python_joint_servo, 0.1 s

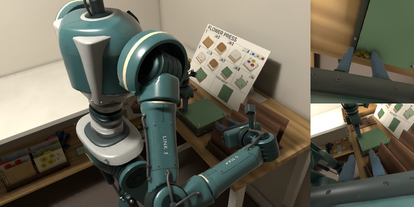R joints -39 34 32 120 -68 79 -83, 267 -278 184, 31 87 -38, 94 -33 1, 32. L joints 53 20 -88 102 -126 87 77, 345 25 50, 0 1 -100, -9 -100 0, 38. Torso joints 488. Base. Camera -291 -699 793, 45 66 -60, 79 -61 -9
right.servo_j([-0.683, 0.600, 0.567, 2.086, -1.189, 1.377, -1.442])
right.gripper.move(0.032)
left.servo_j([0.926, 0.352, -1.528, 1.780, -2.197, 1.524, 1.336])
left.gripper.move(0.038)
torso.move(0.488)
base.move(0.000, 0.000, 0.000)

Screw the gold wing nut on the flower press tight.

left.servo_j([0.841, 0.346, -1.431, 1.780, -2.258, 1.587, 1.808])
left.gripper.move(0.000)
